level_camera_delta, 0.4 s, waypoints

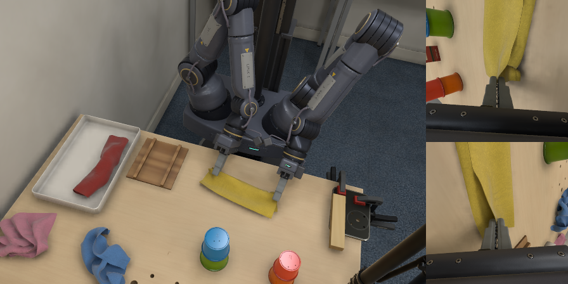R 67 962 690, -34 74 -58, -38 -67 -64, 2. L 248 954 599, -30 73 -61, 34 68 65, 2. Base. Camera 988, 4 76 64, 100 -6 0

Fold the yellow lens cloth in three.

R501503502490499506501 L500504503491501505501 B500500500
